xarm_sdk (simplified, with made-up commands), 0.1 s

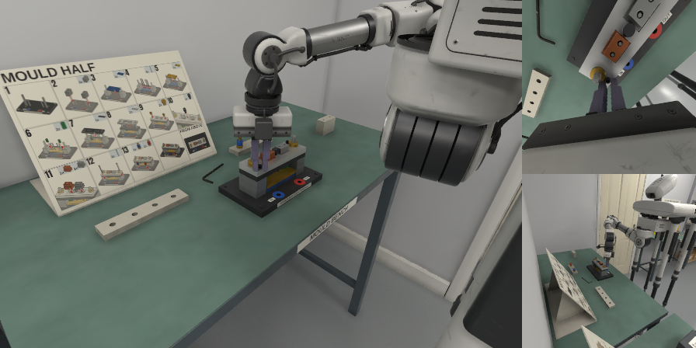R 547 -13 99, 1 0 -100, -63 -78 0, 9. Base. Camera 138 403 418, 60 -62 -51, -70 -71 4
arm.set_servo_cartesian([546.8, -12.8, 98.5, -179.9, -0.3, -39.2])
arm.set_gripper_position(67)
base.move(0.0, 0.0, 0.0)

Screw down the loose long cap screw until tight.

arm.set_servo_cartesian([546.6, -12.7, 99.6, -179.9, -0.3, -39.1])
arm.set_gripper_position(183)
base.move(0.1, 0.0, 0.0)
